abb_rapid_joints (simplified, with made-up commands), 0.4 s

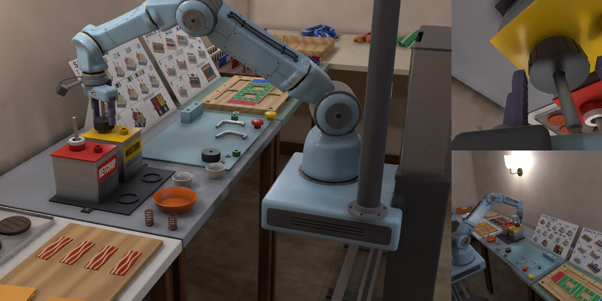R joints -20 49 -23 69 -3 77 90, 687 91 159, 0 1 -100, -90 43 0, 63. Torso joints 513. Base. Camera -178 1432 688, 32 -87 -38, -94 -34 -1
MoveAbsJ [-19.7,49.4,-22.6,68.9,-2.6,77.0,89.9], v10, fine, tool0;
g_MoveTo 63.1;
Set_torso [512.8];
Set_base [0.0,0.0,0.0];

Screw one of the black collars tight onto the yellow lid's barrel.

MoveAbsJ [-15.4,48.6,-9.3,67.5,-13.5,76.0,46.8], v150, fine, tool0;
Set_base [0.0,-0.2,0.0];
